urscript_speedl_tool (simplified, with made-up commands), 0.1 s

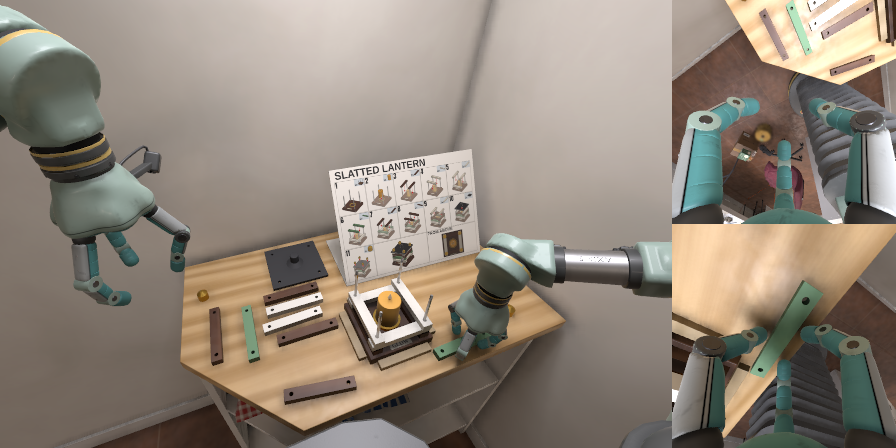R 277 577 340, 0 100 0, 36 0 -93, 44, tips 0 -30 146, 26 15 146, -26 15 146. L -257 288 271, 0 100 0, 93 0 36, 63, tips 0 40 147, 35 -20 147, -34 -20 147. Base. Camera 604, 0 61 79, 100 0 0

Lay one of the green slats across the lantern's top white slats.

right: speedl(in_tool([0.000, 0.004, 0.026, 0.00, 0.00, 0.00]), a=5)
right: rq_move(175)
right: set_thumb([0.000, 0.000, 0.000])
right: set_index([0.000, 0.000, 0.000])
right: set_middle([0.000, 0.000, 0.000])
left: speedl(in_tool([0.000, 0.000, 0.000, 0.00, 0.00, 0.00]), a=5)
left: rq_move(141)
left: set_thumb([0.000, 0.000, 0.000])
left: set_index([0.000, 0.000, 0.000])
left: set_middle([0.000, 0.000, 0.000])
set_base([0.000, 0.000, 0.00])
